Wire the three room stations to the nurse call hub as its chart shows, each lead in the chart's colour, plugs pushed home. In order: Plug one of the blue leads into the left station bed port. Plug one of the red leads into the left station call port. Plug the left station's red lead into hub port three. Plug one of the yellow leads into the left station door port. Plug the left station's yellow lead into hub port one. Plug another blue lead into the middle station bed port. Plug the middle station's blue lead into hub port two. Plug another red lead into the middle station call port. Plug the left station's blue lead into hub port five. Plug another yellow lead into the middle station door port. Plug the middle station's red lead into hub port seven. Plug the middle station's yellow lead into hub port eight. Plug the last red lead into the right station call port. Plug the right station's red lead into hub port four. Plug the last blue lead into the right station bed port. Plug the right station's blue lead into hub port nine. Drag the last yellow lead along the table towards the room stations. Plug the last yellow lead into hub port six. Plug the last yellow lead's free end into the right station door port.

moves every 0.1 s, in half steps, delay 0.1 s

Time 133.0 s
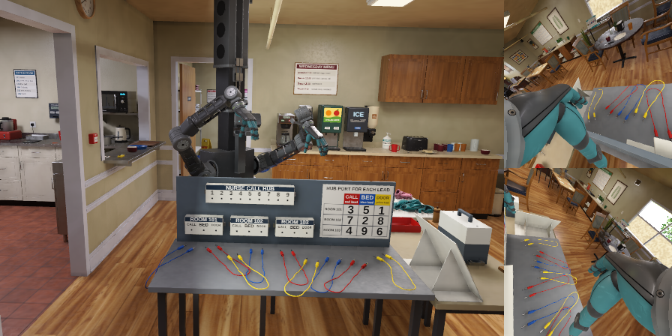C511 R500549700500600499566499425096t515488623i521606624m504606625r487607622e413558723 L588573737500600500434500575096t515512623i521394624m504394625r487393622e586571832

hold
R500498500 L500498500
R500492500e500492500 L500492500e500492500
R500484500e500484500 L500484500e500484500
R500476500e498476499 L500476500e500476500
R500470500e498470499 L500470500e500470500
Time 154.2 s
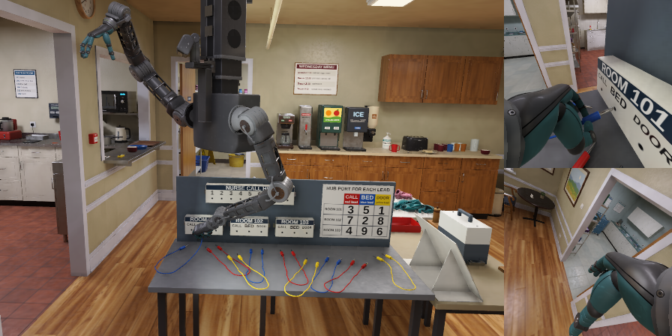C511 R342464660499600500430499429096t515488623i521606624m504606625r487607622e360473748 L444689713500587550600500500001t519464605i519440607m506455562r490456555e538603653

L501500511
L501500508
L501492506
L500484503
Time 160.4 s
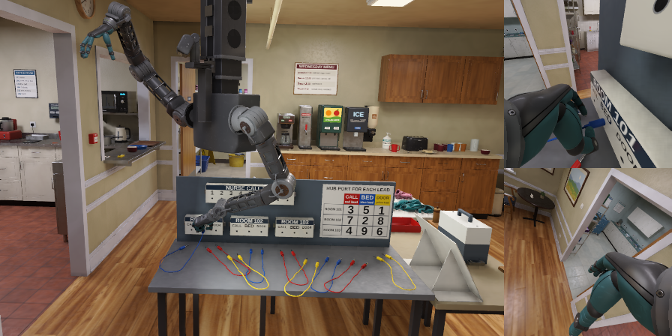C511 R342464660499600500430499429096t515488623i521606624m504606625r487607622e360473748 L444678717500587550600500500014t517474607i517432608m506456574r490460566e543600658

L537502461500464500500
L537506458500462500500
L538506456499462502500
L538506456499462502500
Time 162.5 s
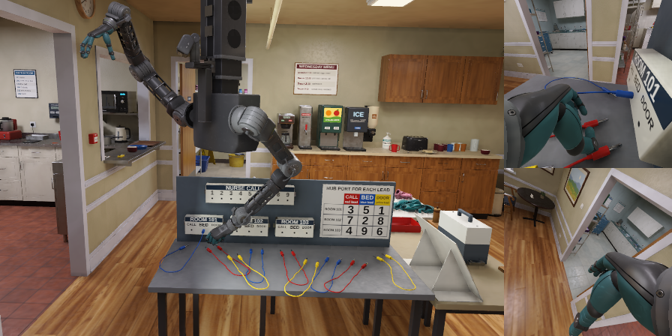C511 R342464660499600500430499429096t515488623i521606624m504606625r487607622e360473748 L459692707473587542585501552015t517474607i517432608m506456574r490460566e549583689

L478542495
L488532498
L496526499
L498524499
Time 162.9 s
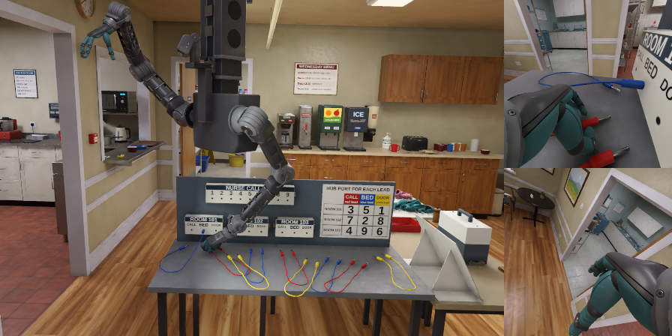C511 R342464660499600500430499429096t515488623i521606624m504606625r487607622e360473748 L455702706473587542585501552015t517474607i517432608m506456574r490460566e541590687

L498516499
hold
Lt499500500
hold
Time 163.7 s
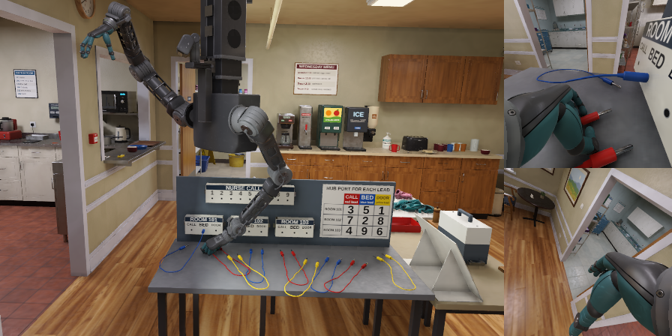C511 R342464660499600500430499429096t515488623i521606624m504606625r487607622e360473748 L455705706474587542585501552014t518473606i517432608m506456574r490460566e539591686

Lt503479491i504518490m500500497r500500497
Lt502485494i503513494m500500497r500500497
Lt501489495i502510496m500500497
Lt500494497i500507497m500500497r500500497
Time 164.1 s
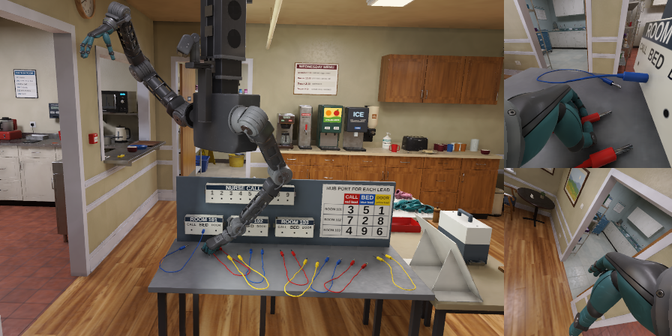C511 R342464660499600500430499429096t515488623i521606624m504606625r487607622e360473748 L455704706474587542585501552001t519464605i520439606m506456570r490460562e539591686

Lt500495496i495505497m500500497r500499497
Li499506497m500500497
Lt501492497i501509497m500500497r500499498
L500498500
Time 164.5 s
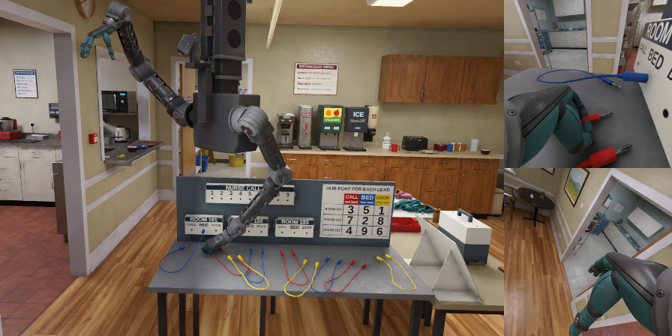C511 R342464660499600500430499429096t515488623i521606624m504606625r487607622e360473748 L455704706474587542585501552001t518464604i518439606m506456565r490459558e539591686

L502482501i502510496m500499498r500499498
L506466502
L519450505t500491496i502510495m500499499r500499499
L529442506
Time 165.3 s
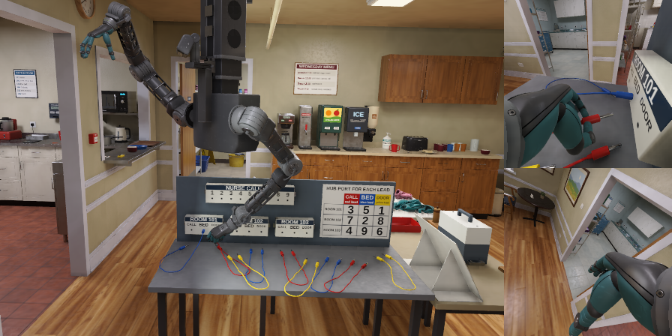C511 R342464660499600500430499429096t515488623i521606624m504606625r487607622e360473748 L461688707474587542585500552002t517464606i518440608m506455563r490457556e552579690

L440458497499526502500t500490495i502511493r500499500
L430480500500532500500t500491496i502510494
L426494496500536500500t500489494i503513492
L423496499500538500500t500487493i503515491e450588384
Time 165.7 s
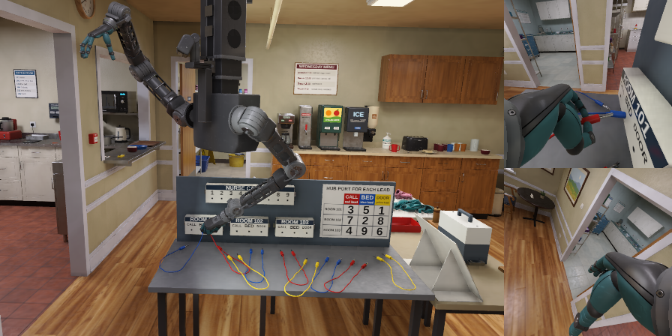C511 R342464660499600500430499429096t515488623i521606624m504606625r487607622e360473748 L451679707481587545593501538001t517464606i518440607m506455563r490457556e554584681

L428498500500538500500t501484492i501516490
L430502500501538498500t502482489i499516489
L429508504501534498500t504480488i502518487
L428514508500528500500t504479487i502520486
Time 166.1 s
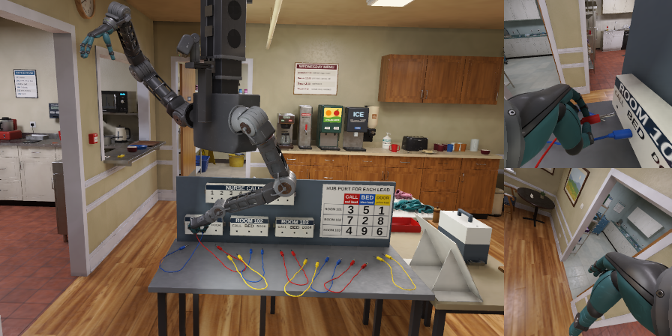C511 R342464660499600500430499429096t515488623i521606624m504606625r487607622e360473748 L437678707493587548599501513001t515464606i521441607m506455563r490457556e542600659

L450518526502516501500t504480487
L480520538i505520485
L499516530501502498500t503482489i504519486
L500506513t502486492i503516489m500499499r500500499
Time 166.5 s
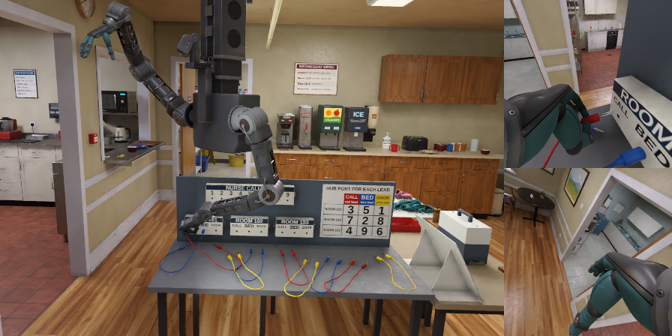C511 R342464660499600500430499429096t515488623i521606624m504606625r487607622e360473748 L427682712500587549600501500001t515464606i518441608m506455563r490457556e528606653

Lt502491495i503512492m500499498
Lt501492496i502510493m500500499
hold
Li499509494m500500501
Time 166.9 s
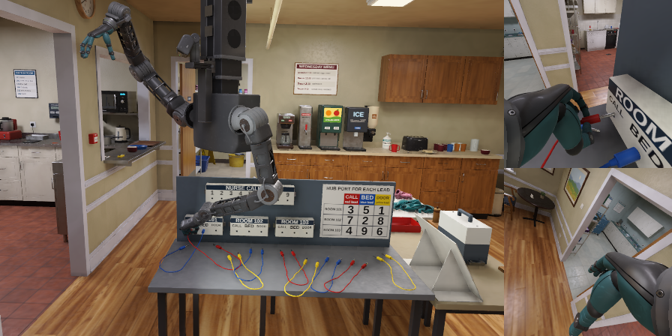C511 R342464660499600500430499429096t515488623i521606624m504606625r487607622e360473748 L427683713500587549600500499002t515464606i520441607m506455561r490457555e527607654

hold
hold
hold
hold
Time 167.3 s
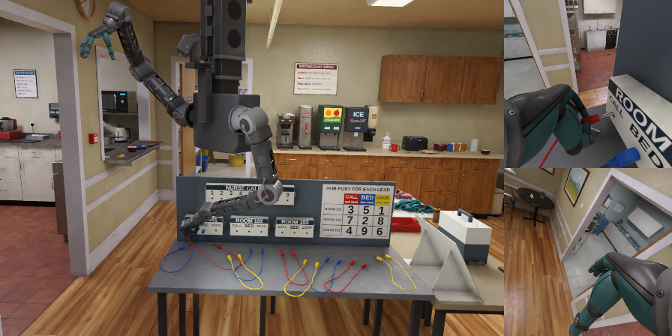C511 R342464660499600500430499429096t515488623i521606624m504606625r487607622e360473748 L427683713500587549600500499002t515464605i518441607m506454562r490457555e527607654

hold
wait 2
L500502500
L500506500
L500510500500498500500
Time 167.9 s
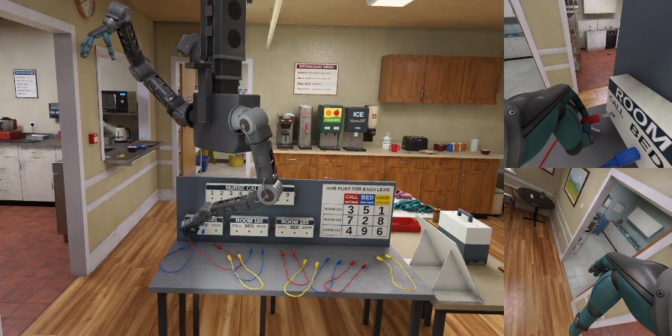C511 R342464660499600500430499429096t515488623i521606624m504606625r487607622e360473748 L427683713500587549600500499002t515464605i518441607m506454562r490457555e527607654

L502512501
L502512501500498500500
L501508506
L498502509
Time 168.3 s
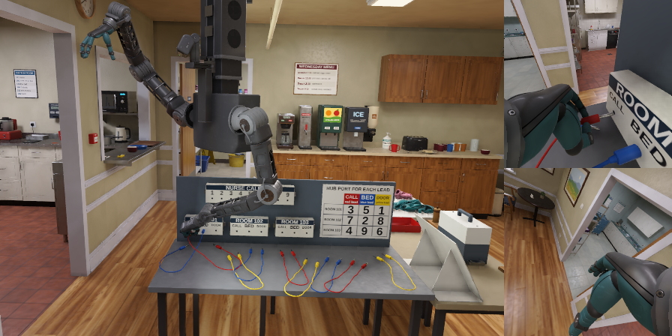C511 R342464660499600500430499429096t515488623i521606624m504606625r487607622e360473748 L427685713500587549600500500002t515464605i518441607m506454562r490457555e527607655

L500500510
L501500508
L501498508
L501496508t501491496i503511493r500500501
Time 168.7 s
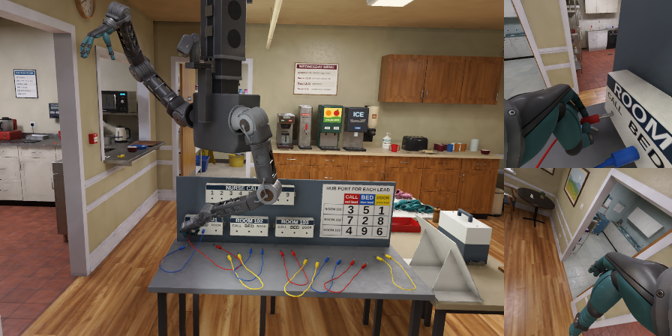C511 R342464660499600500430499429096t515488623i521606624m504606625r487607622e360473748 L427685715499587549600500501002t514464605i518441607m506454562r490457555e526607657

L501494508t502489495i503514491
L502494510t502487494i502515490
Lt503484492i501516489
Lt504482491i502518488
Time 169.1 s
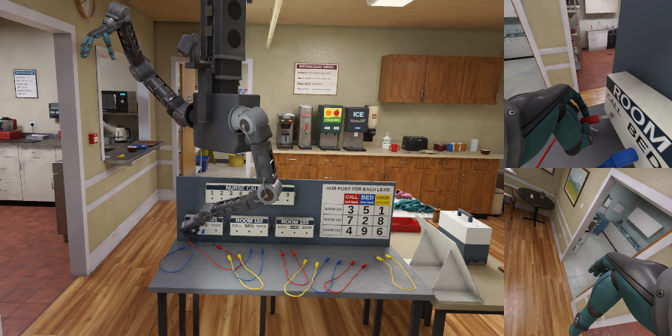C511 R342464660499600500430499429096t515488623i521606624m504606625r487607622e360473748 L427685715500587549600500501001t513464605i521441607m506454562r490457556e527606657

Lt505480489i501519486
Li503520485
hold
hold
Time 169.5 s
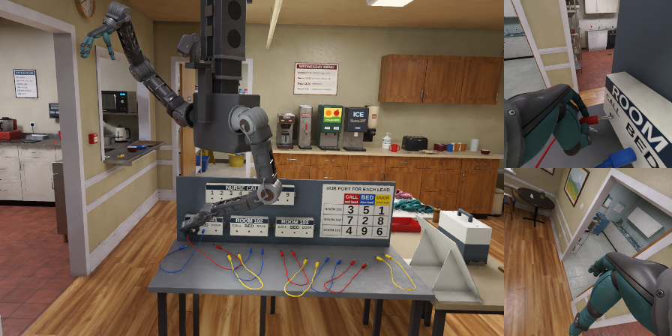C511 R342464660499600500430499429096t515488623i521606624m504606625r487607622e360473748 L427685715500587549600500500001t511464605i519441607m506454562r490457556e527606657

L500498497
L499496492
L496490489t507482490i504519486
L495488491t505487493i503516489r500500499
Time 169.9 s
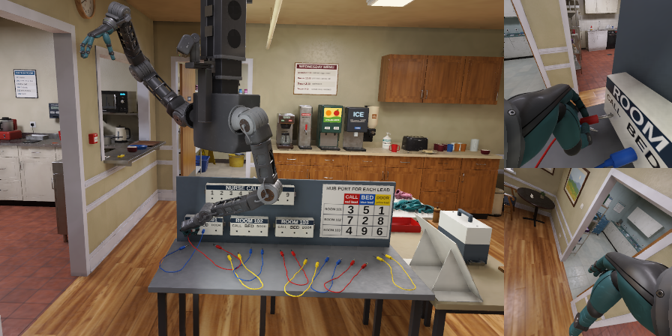C511 R342464660499600500430499429096t515488623i521606624m504606625r487607622e360473748 L427684714500587549600500500001t512464605i519441607m506454562r490457556e527606657

L497490495t504491497i502512492m500500499
Lt502493498i502511493
L500498500
Lm500500501
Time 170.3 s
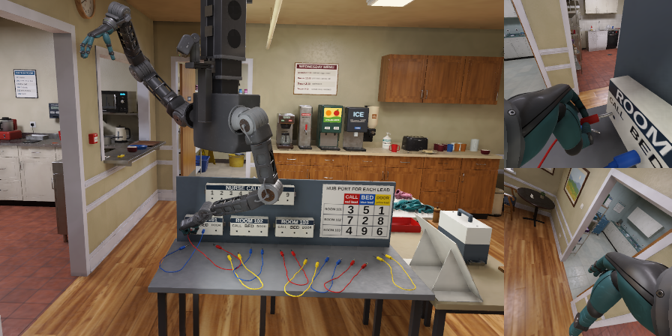C511 R342464660499600500430499429096t515488623i521606624m504606625r487607622e360473748 L427682713500587549600500500002t514464606i518441607m506454561r490457555e527606656

hold
hold
hold
L503506500500498500500
L504512501500496500500
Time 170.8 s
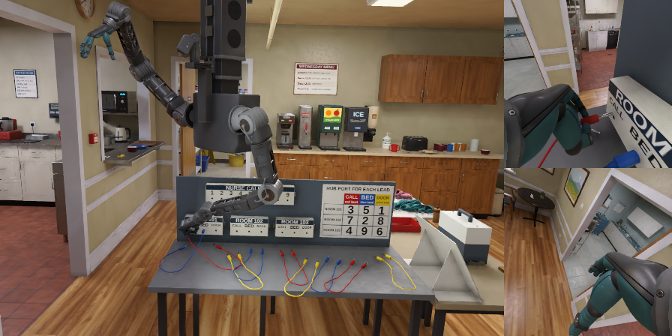C511 R342464660499600500430499429096t515488623i521606624m504606625r487607622e360473748 L427682714500587549600500501002t514465606i518441607m506454562r490457555e527606656

L504516501500494500500
L503514503
L503510505500496500500
L501504508
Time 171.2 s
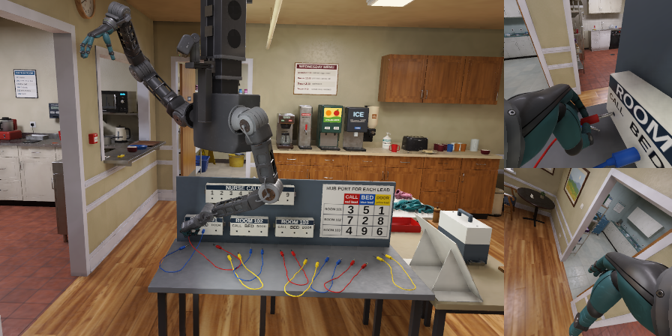C511 R342464660499600500430499429096t515488623i521606624m504606625r487607622e360473748 L427685714498587549600500504002t514465606i518441607m506454562r490457555e528606658

L500500510
L499498507
L501496508t502490495i503513491r500500501
Lt502487494i503515489
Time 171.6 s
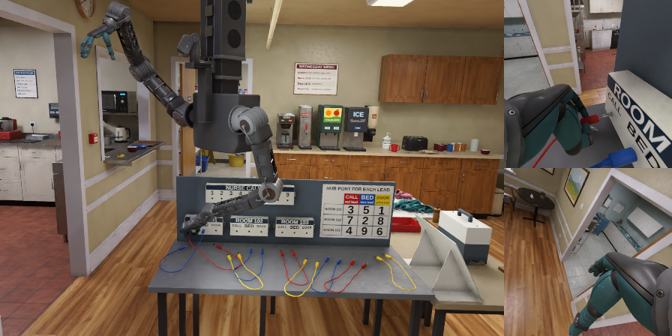C511 R342464660499600500430499429096t515488623i521606624m504606625r487607622e360473748 L428685715497587549600500505002t514465606i518441607m506454562r490457555e528606660

L498494509t503485493i504517488
L500492510t504483492i504518487
Lt504482490i503520485
Lt505481489i504521483
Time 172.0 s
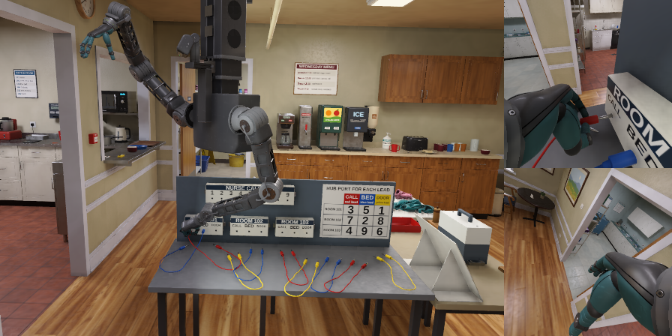C511 R342464660499600500430499429096t515488623i521606624m504606625r487607622e360473748 L427684715497587549600500505001t512464605i518441607m506454562r490457556e528605661

hold
Li504521484
hold
hold
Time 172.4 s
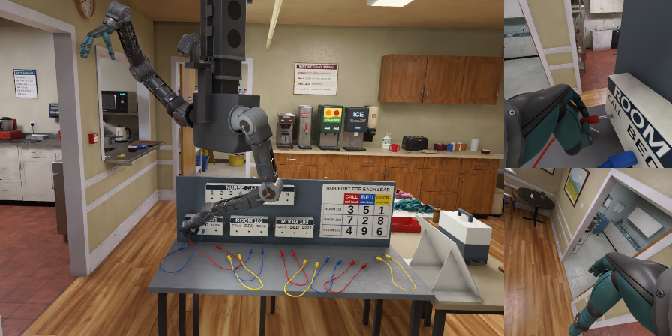C511 R342464660499600500430499429096t515488623i521606624m504606625r487607622e360473748 L427684715497587549600500505001t513464605i519441607m506454562r490457556e528605661

L502498501
L499498494
L493498489
L487496487t504485493i503518487
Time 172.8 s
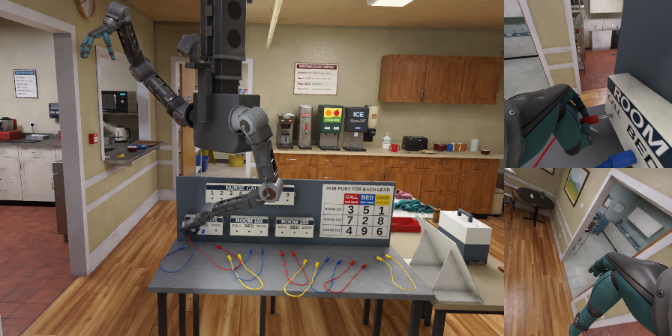C511 R342464660499600500430499429096t515488623i521606624m504606625r487607622e360473748 L427684715498587549600500505001t513464605i519441607m506454562r490457556e528605660

L489496491t504489496i503514490m500500499r499499499
Lt503493498i501510493
Li502511493r500500499
Lr500501500
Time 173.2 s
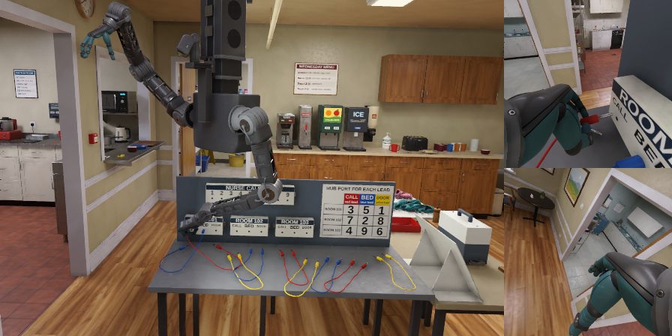C511 R342464660499600500430499429096t515488623i521606624m504606625r487607622e360473748 L425684713498587549600500505002t514465606i518441607m506454562r489456555e527606658

hold
hold
hold
L504506501500498500500
L507512504500494500500
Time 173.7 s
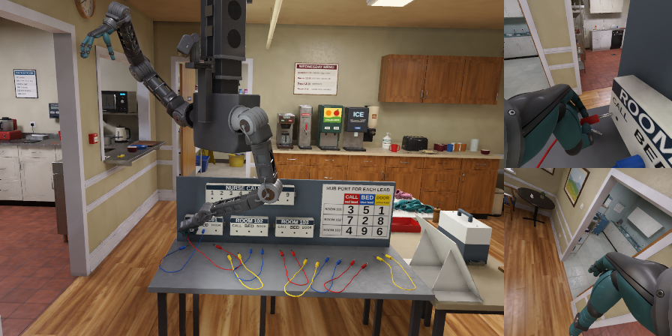C511 R342464660499600500430499429096t515488623i521606624m504606625r487607622e360473748 L425684713497587549600500505002t514465606i518441607m506454562r489457555e527606658

L510514503500492500500
L509512505500492500500
L505510507
L502504510
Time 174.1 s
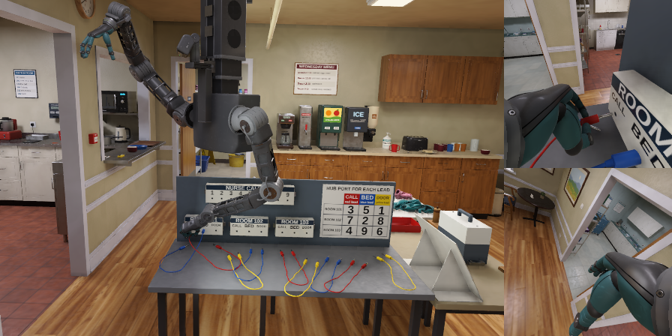C511 R342464660499600500430499429096t515488623i521606624m504606625r487607622e360473748 L427686714495587549600500510002t514465606i518441607m506454562r489457555e529605662

L500500510
L501498508
L501494508t502491496i503512492m500500501
L501490508t502488495i503514490
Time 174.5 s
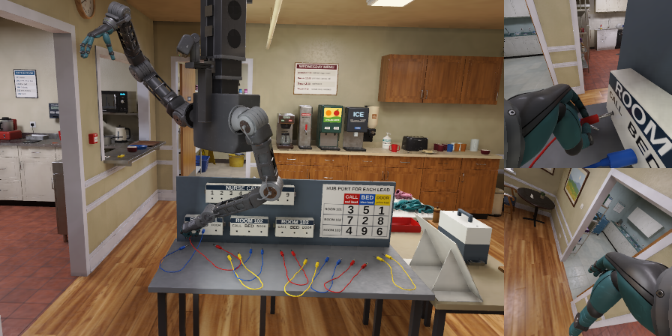C511 R342464660499600500430499429096t515488623i521606624m504606625r487607622e360473748 L427687715495587549600500510002t514465606i518441607m506454562r489457555e529605664

L499488507t502489495i502513491
L502488501t502488495i500512491
Lt503486493i501515489
L502496501t503484491i500516488
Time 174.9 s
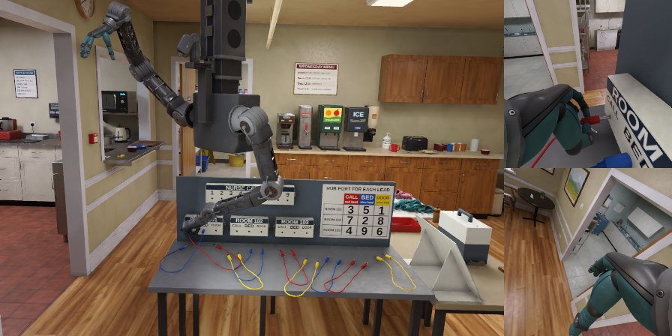C511 R342464660499600500430499429096t515488623i521606624m504606625r487607622e360473748 L427684716495587549599500510002t514465607i523441607m506454562r489457555e530604665

Lt504481489i499517488
Lt504482490i502518487
Lt503487494i502515489m500500499
Lt503491496i502512491
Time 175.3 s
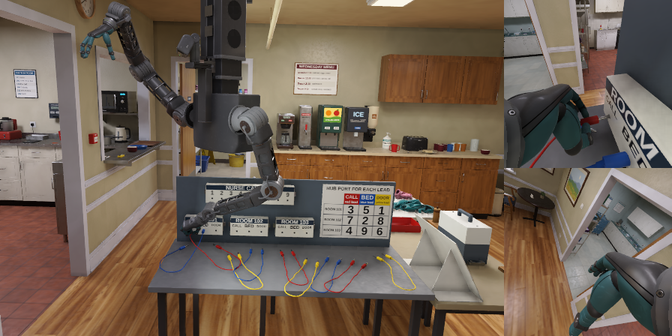C511 R342464660499600500430499429096t515488623i521606624m504606625r487607622e360473748 L428684716495587549600500510002t513465606i519441608m506454562r489457555e530604665

Lt503489495i502514490
Lt503492497i502511492
Lt502492497i501510493m500500501
Lt502490496
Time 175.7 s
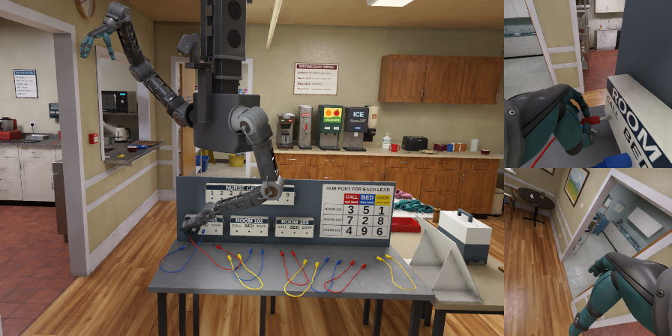C511 R342464660499600500430499429096t515488623i521606624m504606625r487607622e360473748 L427684716495587549600500510002t514465606i521441607m506454562r489457555e530604665

Lt502491496
hold
hold
L497500503
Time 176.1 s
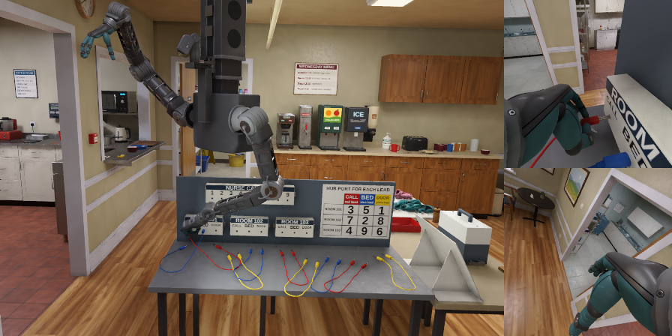C511 R342464660499600500430499429096t515488623i521606624m504606625r487607622e360473748 L428684716495587549600500510002t514465606i519441607m506454562r489457555e530604665

L495500506
L497500510
L499500514i502512492
L500500516t503488495i502514490
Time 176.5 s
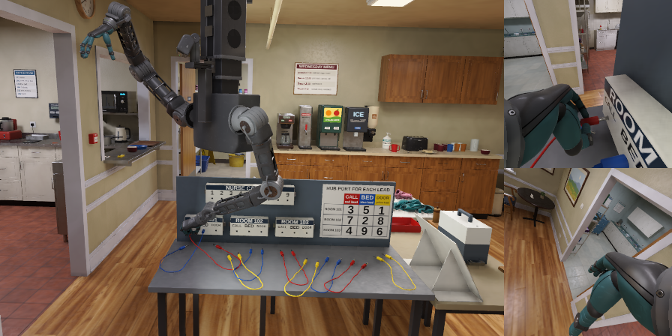C511 R342464660499600500430499429096t515488623i521606624m504606625r487607622e360473748 L427684717495587549600500510003t513465606i519441607m506454562r489457555e529604666

L500498518t504485493i504516488
L502498523t504483491i503517487
L503500521t505481490
L503498521t506479488i503520485
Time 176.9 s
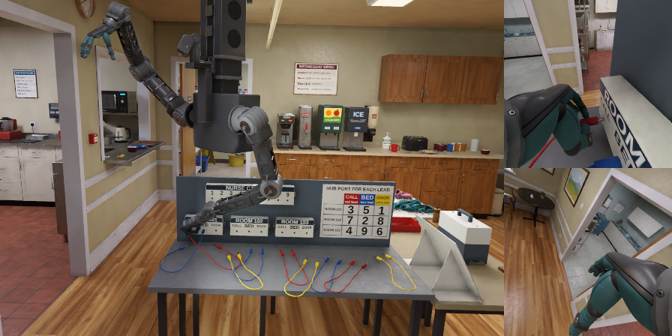C511 R342464660499600500430499429096t515488623i521606624m504606625r487607622e360473748 L427684720495587549600500510002t512465606i519441607m506454562r489457555e529603668

L502498525
L503498528
L505500532
L505500535503500500500
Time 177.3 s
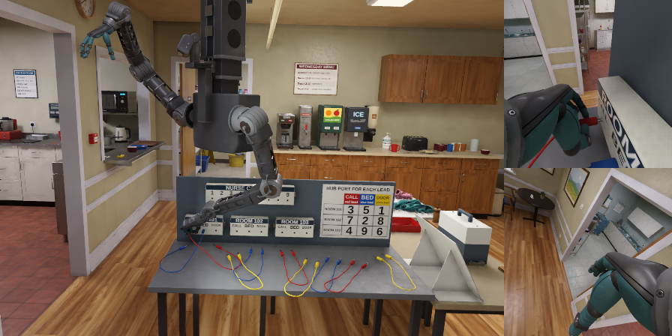C511 R342464659499600499430499429096t515488623i521606624m504606625r487607622e360473748 L427684721495587548599501510002t510465606i519441607m506454562r489457555e529603670

L503500534
hold
L503498521t509480489
hold
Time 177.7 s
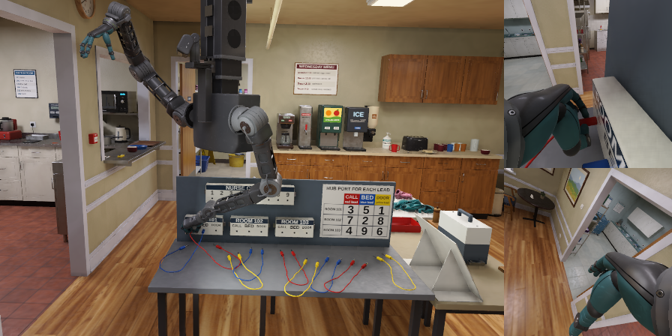C511 R342464659499600499430499429096t515488623i521606624m504606625r487607622e360473748 L427684723494587549599501510002t510465605i519441607m506454562r489457555e529602673

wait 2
L502500510t505489496i501511493
L500500500t500499500i500501500
L501500496t500502500i500498500
L499502494t500505502i500496500
Lt500505500i500496500
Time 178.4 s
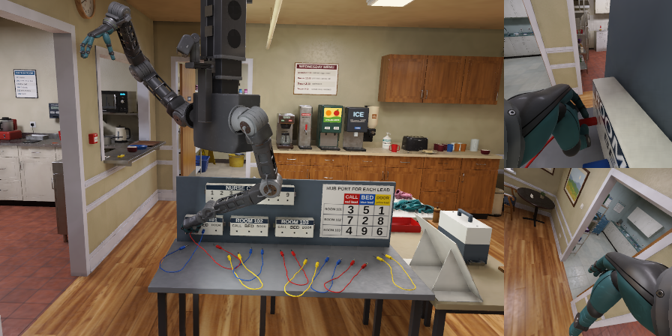C511 R342464660499600500430499429096t515488623i521606624m504606625r487607622e360473748 L427684723495587549599500510003t510465606i519440608m506454562r489457555e529603671

Li500497500
Lt504502499i500498500m500501505r500502504
Lt505501500m500501506r501503506
Lt506501500i499499500m500500506r501503507
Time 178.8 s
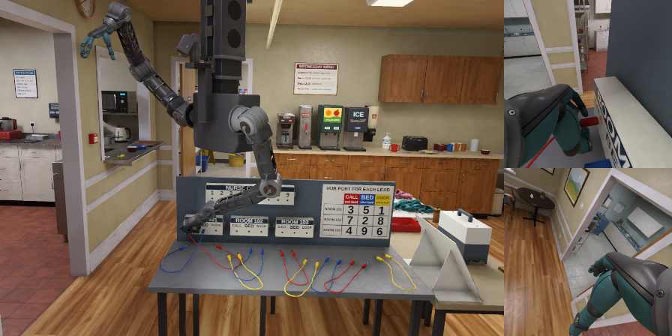C511 R342464660499600500430499429096t515488623i521606624m504606625r487607622e360473748 L427684723495587549599500510010t511470606i519436607m506455564r489457556e529603671

L500498497m500500506r500501506
L501494496t502501500m500501505r500500505
L501486493t501500501m500501504
L502476488t501503501i500497501
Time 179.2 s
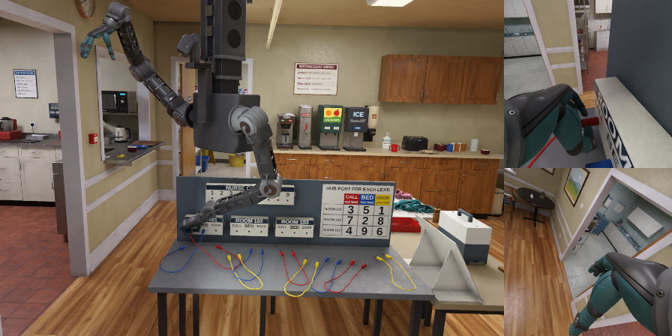C511 R342464660499600500430499429096t515488623i521606624m504606625r487607622e360473748 L427683722495587549599500510011t516471606i518435607m506456572r490460565e529603670

L505460475i499497500
L513448462500502500500m500500501
L538438454500508500500
L562432450500514500500
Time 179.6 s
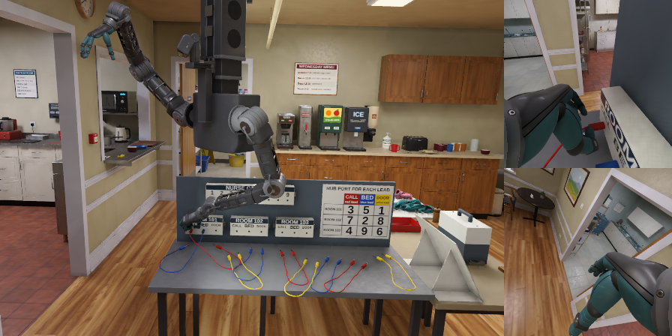C511 R342464660499600500430499429096t515488623i521606624m504606625r487607622e360473748 L428676718495587549600500510014t517474607i517432608m506456574r490460566e534602667

L575428450500518500500
L576428451500518500500
L576428451500518500500
L574434454500516500500
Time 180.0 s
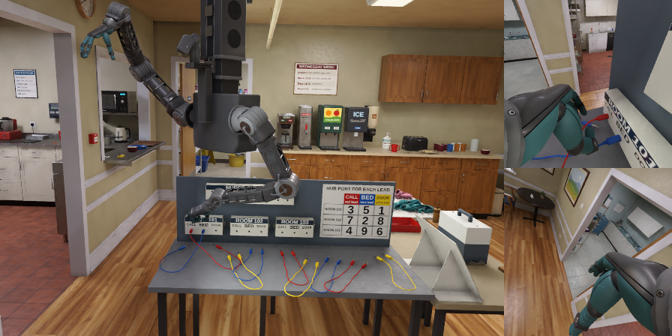C511 R342464660499600500430499429096t515488623i521606624m504606625r487607622e360473748 L444660706501587549600501498015t517474607i517432607m506456574r490460566e551596647

L548456470
L520480488
L503496500501502498500
hold
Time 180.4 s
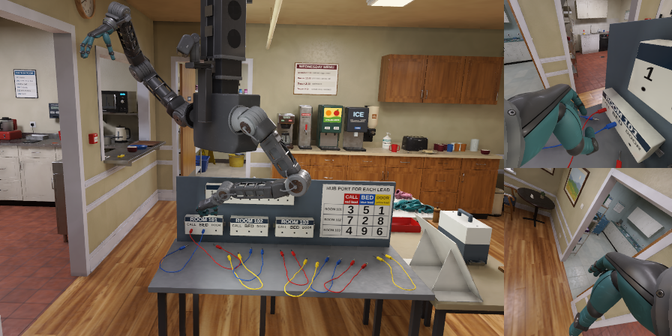C511 R342464660499600500430499429096t515488623i521606624m504606625r487607622e360473748 L452652701503587549600501492015t517474607i517432607m506456574r490460566e556592640

hold
hold
B500500501
L500500500 B503503508
B509509520
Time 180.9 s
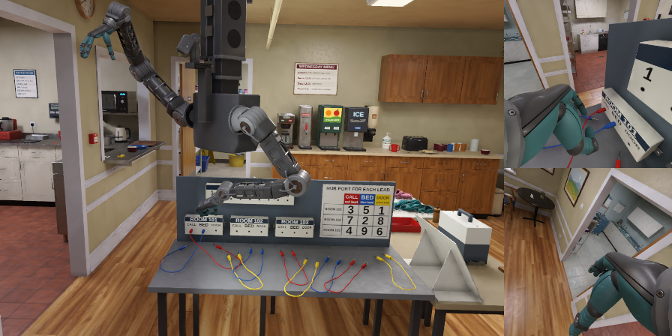C511 R342464660499600500430499429096t515488623i521606624m504606625r487607622e360473748 L452652701504587549600500491015t517474607i517432607m506456574r490460566e555592639

B517517536
B525523550
B531527562
B536529570
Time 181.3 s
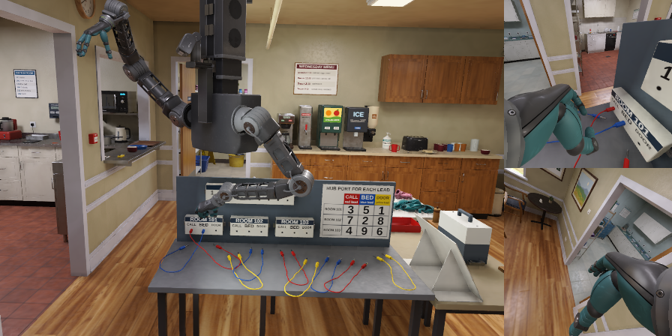C511 R346464640500600500436499423096t515488623i521606624m504606625r487607622e356473730 L452652691500587549600500500015t517474607i517432607m506456574r490460566e560592639

B540530576
B543529578
B544526576
B542521571
